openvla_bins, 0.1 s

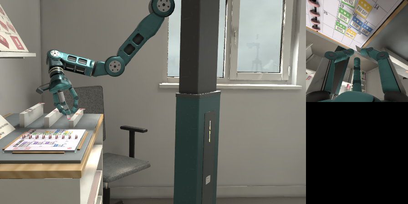R -360 38 1593, 29 95 14, -7 -13 99, 21, tips 0 -18 152, 17 10 153, -16 9 153. Base. Camera 1205, 2 -99 -12

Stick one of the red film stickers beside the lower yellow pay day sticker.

130 130 128 132 125 124 36 128 128 128 128 128 128 128 128 128 128 128 128
